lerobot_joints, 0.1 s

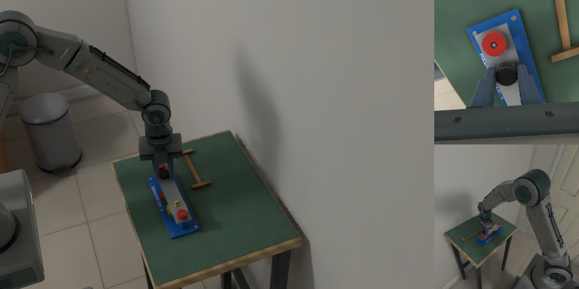R joints -19 28 -23 110 16 44 92, 531 8 69, 0 0 -100, 97 -26 0, 26. Torso joints 499. Base. Camera 333 -948 1014, 26 70 -66, 93 -37 -2
{"j1.pos": -19.1, "j2.pos": 28.3, "j3.pos": -22.8, "j4.pos": 110.3, "j5.pos": 15.5, "j6.pos": 44.2, "j7.pos": 92.4, "grip.pos": 24, "t1.pos": 498.6, "forward.pos": 0.0, "left.pos": 0.0, "turn_left.pos": 0.0}

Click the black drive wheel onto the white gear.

{"j1.pos": -18.8, "j2.pos": 28.9, "j3.pos": -22.5, "j4.pos": 110.3, "j5.pos": 15.9, "j6.pos": 43.6, "j7.pos": 92.1, "grip.pos": 0, "t1.pos": 498.5, "forward.pos": 0.0, "left.pos": 0.0, "turn_left.pos": 0.0}
